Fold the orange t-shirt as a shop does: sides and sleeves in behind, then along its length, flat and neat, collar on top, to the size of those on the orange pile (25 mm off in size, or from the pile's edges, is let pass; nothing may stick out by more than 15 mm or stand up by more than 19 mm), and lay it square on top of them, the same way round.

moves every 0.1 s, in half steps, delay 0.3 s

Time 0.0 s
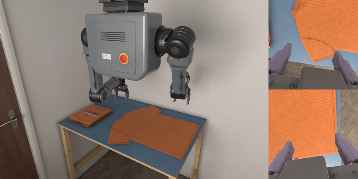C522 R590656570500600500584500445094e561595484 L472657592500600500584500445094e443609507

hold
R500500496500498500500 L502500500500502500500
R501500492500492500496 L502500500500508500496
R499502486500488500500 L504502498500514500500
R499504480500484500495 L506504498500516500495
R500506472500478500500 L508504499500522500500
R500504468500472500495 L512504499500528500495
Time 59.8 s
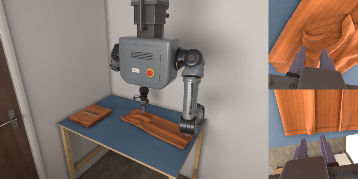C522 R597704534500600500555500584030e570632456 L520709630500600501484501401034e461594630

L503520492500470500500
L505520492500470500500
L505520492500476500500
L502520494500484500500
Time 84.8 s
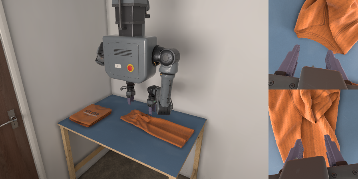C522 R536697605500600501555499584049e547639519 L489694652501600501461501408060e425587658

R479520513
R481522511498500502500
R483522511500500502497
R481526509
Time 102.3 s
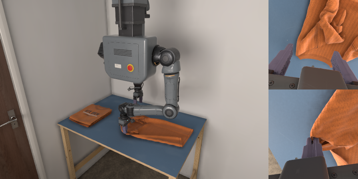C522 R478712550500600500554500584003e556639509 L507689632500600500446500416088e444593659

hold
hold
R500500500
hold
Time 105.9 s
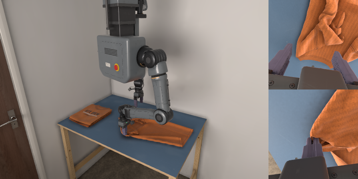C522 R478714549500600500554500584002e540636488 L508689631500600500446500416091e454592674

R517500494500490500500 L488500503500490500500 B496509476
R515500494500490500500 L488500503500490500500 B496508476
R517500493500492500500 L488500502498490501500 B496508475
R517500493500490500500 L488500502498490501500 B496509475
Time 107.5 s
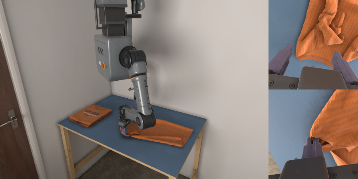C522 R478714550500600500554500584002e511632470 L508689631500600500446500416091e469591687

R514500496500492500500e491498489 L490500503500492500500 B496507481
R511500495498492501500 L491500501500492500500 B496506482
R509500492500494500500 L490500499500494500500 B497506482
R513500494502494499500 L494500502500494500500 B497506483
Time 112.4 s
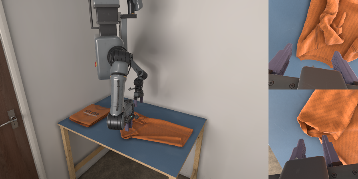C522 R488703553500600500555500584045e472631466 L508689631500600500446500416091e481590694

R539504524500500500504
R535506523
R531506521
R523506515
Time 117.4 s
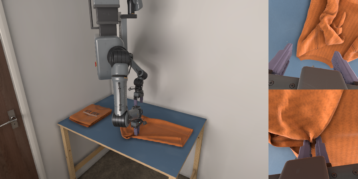C522 R502722562500600500555500584008e479637480 L508689631500600500446500416091e481590694

hold
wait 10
R499494498
R497486500
R494478500
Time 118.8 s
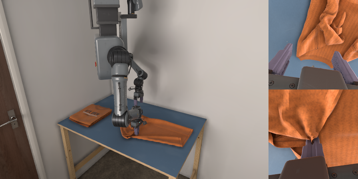C522 R502722562500600500555500584004e479637480 L508689631500600500446500416091e481590694

R492474499
R490472498
R489472499
R487474498
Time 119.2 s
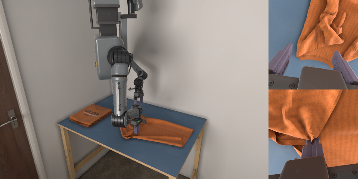C522 R501718562501600500555500584004e477636479 L508689631500600500446500416091e481590694

R486474496
R485476495
R485478497
R487482498
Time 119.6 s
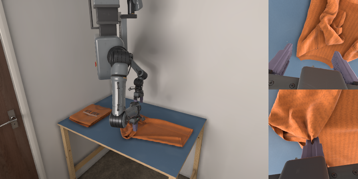C522 R498712561501600500555500584004e475635477 L508689631500600500446500416091e481590694

R490488498
R493494498
hold
hold
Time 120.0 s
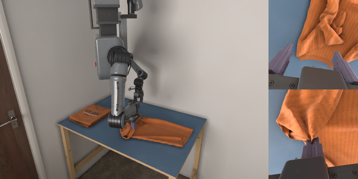C522 R495708560501600500555500584004e474635475 L508689631500600500446500416091e481590694

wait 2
R497494500
R494488500
R489482499
R486478499498502501500
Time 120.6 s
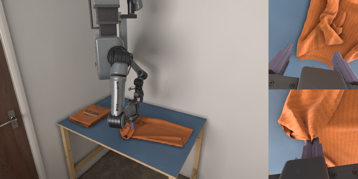C522 R495707560501600500555500584004e473635475 L508689631500600500446500416091e481590694

R483474499
R480472498500502500500
R475472495500504500500
R471474493
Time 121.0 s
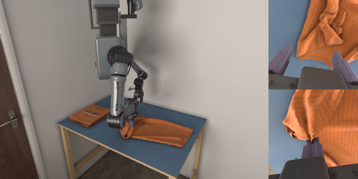C522 R492703560500600500556500583004e472634474 L508689631500600500446500416091e481590694

R467476492501502502500
R467480492500502500500
R465486490500504500500
R465490490
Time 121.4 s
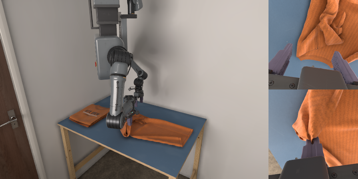C522 R486697559500600500557500582004e472633470 L508689631500600500446500416091e481590694

R464496489500502500500
R464502489498504501500
R467504489
R463508487501502502500
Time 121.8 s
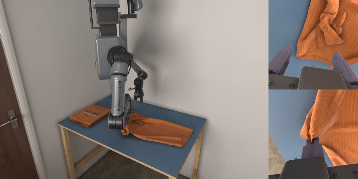C522 R478694557500600500559500581004e477632467 L508689631500600500446500416091e481590694

R464512486501504502500
R469516485500504500500
R466520485
R467522483498502501500
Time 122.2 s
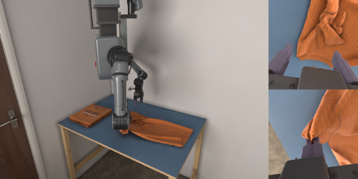C522 R470695554500600500561500579004e482631465 L508689631500600500446500416091e481590694

R469522482500504503500
R467524480501504502500
R472528479
R474528482500502500500
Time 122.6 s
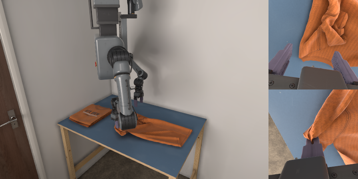C522 R463699550500600500563500578004e490630465 L508689631500600500446500416091e481590694

R470526481498504501500
R472526479
R475526477500504500500
R478524477
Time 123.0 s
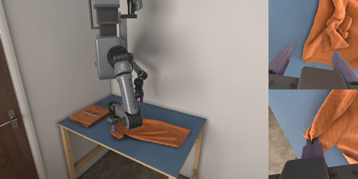C522 R457706546500600500564500576004e498630468 L508689631500600500446500416091e481590694

R478522477501502502500
R479518476
R482514476498504501500
R485510479
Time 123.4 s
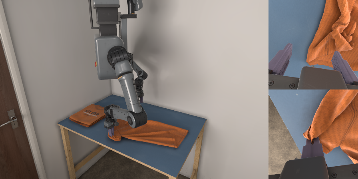C522 R452711541500600500566500575004e503630471 L508689631500600500446500416091e481590694

R486508483500502500500
R491506487
R494502490
R492500491
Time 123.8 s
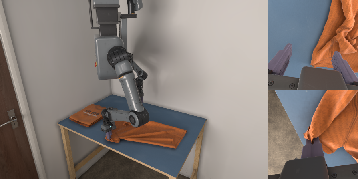C522 R448714536499600500568501573004e505629473 L508689631500600500446500416091e481590694

R495500494
R499500498500502500500
hold
hold
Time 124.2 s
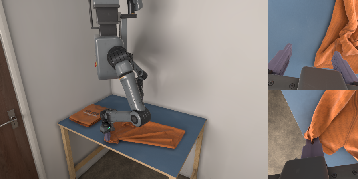C522 R446715534499600500568500573004e507629473 L508689631500600500446500416091e481590694

hold
L496500495500504500500
L489502491500510500497
L483504486500514500500
L480504483500518500500
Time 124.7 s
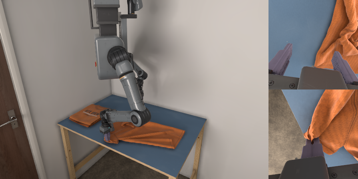C522 R446715534499600500569500573004e506629473 L508689631500600500445500416091e481591694

R500500500 L476506478500524500500
L472508474500528500496
L468508472500530500500
L467510470500532500497
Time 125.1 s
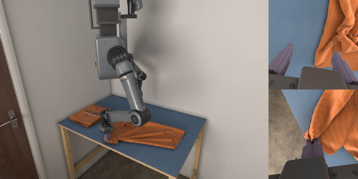C522 R446715534499600500569500573004e506629473 L504689628500600500435500424088e482593693

L467510470500532500500
L468510469500534500500
L468510469500534500500
L471512469500532500495
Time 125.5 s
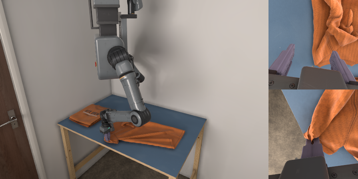C522 R446715534499600500569500573004e506629473 L497692622500600500419500441081e483597690

L471512472500532500500e516516481
L471512472500534500500
L474512472500534500500
L474512472498532501496
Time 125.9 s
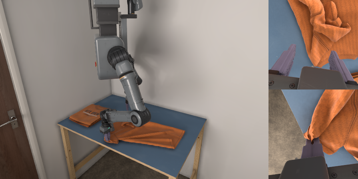C522 R446715534499600500569500573004e506629473 L490694615500600500407500464076e485601686

L474514472500532500500
L475514474500534500497
L475514474500534500500
L476514475500532500500
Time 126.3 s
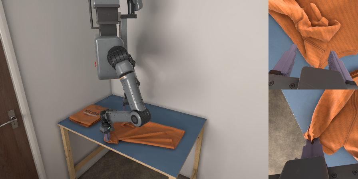C522 R446715534499600500569500573004e506629473 L484697609500600500401500489072e488605681

L478514474500532500500
L478514474500534500495
L479516476500532500500e519512473
L483514480500528500500e519508473
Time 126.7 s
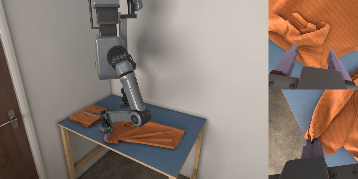C522 R446715534499600500569500573004e506629473 L479700603500600500401500515069e490609675

L486512483500524500500
L487510485498520501500
L491508489498516501500
L495506494500510500500
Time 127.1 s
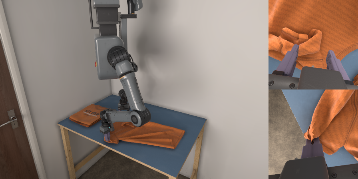C522 R446715534499600500569500573004e506629473 L475703598500600500407500538064e494612670

L499502496500504500500
L497500497500502500500
hold
L500500500
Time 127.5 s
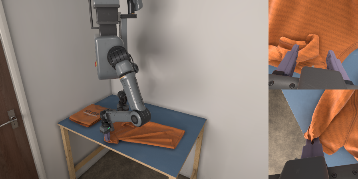C522 R446715534499600500569500573004e506629473 L473705596500600500412500547064e495613668

L500500500500500500497
L500504500
L497510497
L498518494
L496524495
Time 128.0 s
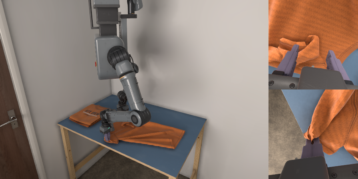C522 R446715534499600500569500573004e506629473 L473705596500600500412500548064e495613667

L496526495
L499528496500498500497
L499530496
L497532497
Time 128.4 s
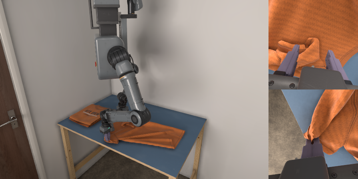C522 R446715534499600500569500573004e506629473 L472709595500600500412500548061e495614666

L499534498
L499534498
L499528498
L499520498
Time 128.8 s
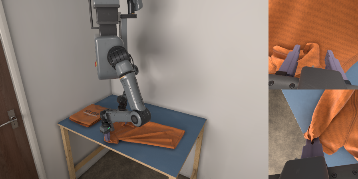C522 R446715534499600500569500573004e506629473 L472716594500600500412500547058e495616663

hold
hold
L501500502
L501500502500500500490
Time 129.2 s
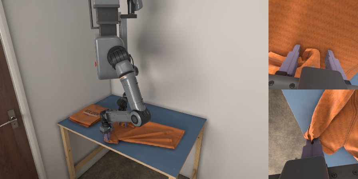C522 R446715534499600500569500573004e506629473 L471722594500600500412500547058e494617662

Le507498496
hold
hold
hold
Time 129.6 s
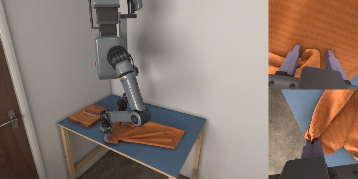C522 R446715534499600500569500573004e506629473 L472722594500600500412500547058e495617662

hold
L500500500500500500492
hold
hold
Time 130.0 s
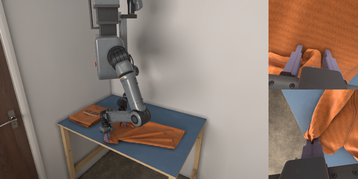C522 R446715534499600500569500573004e506629473 L472722594500600500412500547048e495617661

hold
L500500500500500500490
L499500498500500500490
hold
hold
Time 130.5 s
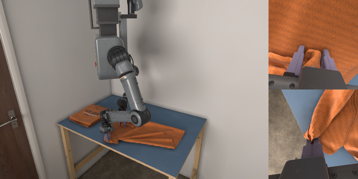C522 R446715534499600500569500573004e506629473 L472722594500600500412500547030e495617661

L500500500500500500493
hold
hold
hold
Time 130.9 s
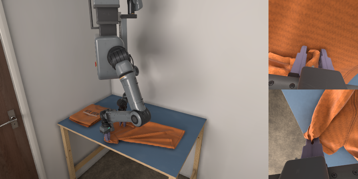C522 R446715534499600500569500573004e506629473 L472722594500600500412500547023e495617661

L500500500500500500492
hold
hold
hold
L500500500500500500494
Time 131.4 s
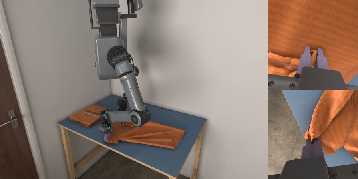C522 R446715534499600500569500573004e506629473 L472722594500600500412500547015e495617661

hold
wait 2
L500500500500500500495
hold
hold
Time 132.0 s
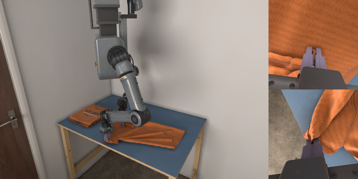C522 R446715534499600500569500573004e506629473 L472722594500600500412500547008e495617661

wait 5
L501494502
L501488502
L502480506
L504474507
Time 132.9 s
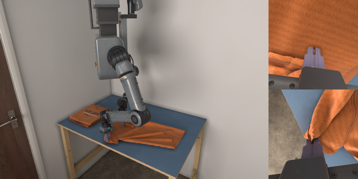C522 R446715534499600500569500573004e506629473 L472721594500600500412500547003e495617662

L506472510
L506472510
L508472512
L510472512
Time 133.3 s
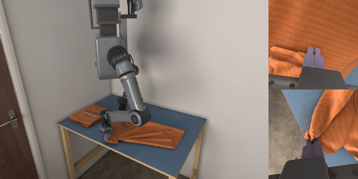C522 R446715534499600500569500573004e507629473 L473716596500600500412500547003e495615665

L511472517
L511474517
L509480513
L506486510
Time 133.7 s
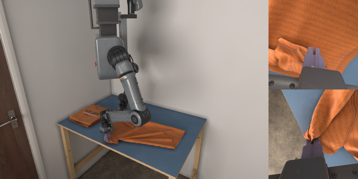C522 R446715534499600500569500573004e507629473 L475710598500600500412500547003e495611669

L504492505
hold
hold
hold
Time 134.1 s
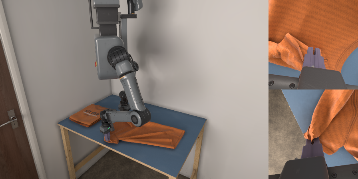C522 R446715534499600500569500573004e506629473 L476706601500600500412500547003e495609672

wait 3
L503494503
L504486507e508490503
L505480509
L508476509
L510472515
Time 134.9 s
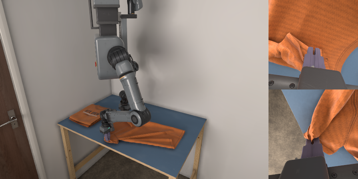C522 R446715534499600500569500573004e506629473 L477705601500600500412500547003e496608673

L514468520
L516464525
L520462530
L524462535
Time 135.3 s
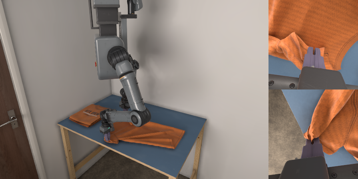C522 R446715534499600500569500573004e507629473 L479699604500600500412500547003e496604676

L528464539
L531466542
L533470545
L535476547
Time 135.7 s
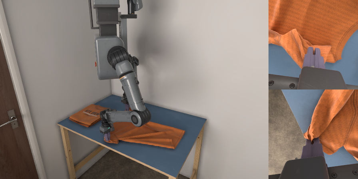C522 R446715534499600500569500573004e507629473 L484691611500600500412500547003e495596684

L533480548500502500500
L533486548e475458532
L536490548
L537496550
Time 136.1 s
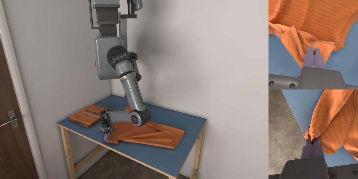C522 R446715534499600500569500573004e507629473 L491685621500600500412500547003e490586692

L536500551
L534504550
L536508548
L536512548
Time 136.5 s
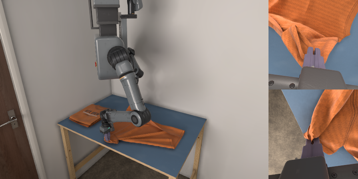C522 R446715534499600500569500573004e507629473 L499683632500600500412500548003e484579698

L536516548
L535520547
L532524546
L531528545
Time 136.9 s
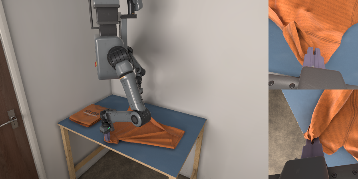C522 R446715534499600500569500573004e507629473 L507685643500600500412500548003e479576701

L532530544e507500496
L529532541
L531534539
L527538538
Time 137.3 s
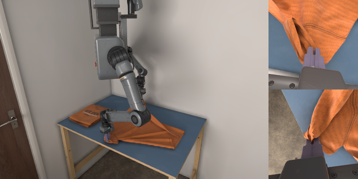C522 R446715534499600500569500573004e506629473 L514691653500600500412500548003e479576701

L526538536
L526538533
L524538532
L521538527
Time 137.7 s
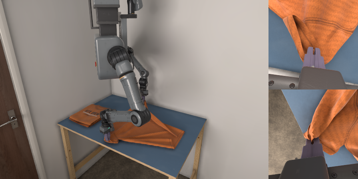C522 R446715534499600500569500573004e506629473 L521699662500600500412500548003e482578699

L518536524
L514530520
L513524518
L509520513
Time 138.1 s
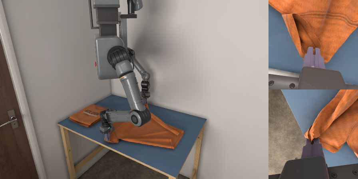C522 R446715534499600500569500573004e507629473 L525708668500600500412500548003e485583696

L506518510
L506514508
L505508506
L504504505
